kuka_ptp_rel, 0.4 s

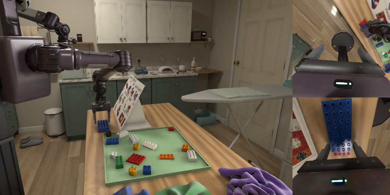R joints 86 36 -110 104 -69 -8 111, 427 -140 27, 0 0 -100, -72 70 0, 73. L joints 163 19 -128 119 -48 56 -172, 370 66 370, 0 0 -100, 0 -100 0, 110. Torso joints 739. Base. Camera -440 -956 497, 84 48 -27, 49 -87 -1

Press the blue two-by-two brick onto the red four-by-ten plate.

R: PTP_REL {A1 2.62, A2 4.14, A3 1.36, A4 5.10, A5 -3.18, A6 0.87, A7 1.52}
R: GRIP(42.5)
L: PTP_REL {A1 -0.04, A2 -0.07, A3 0.09, A4 0.00, A5 0.02, A6 -0.02, A7 0.12}
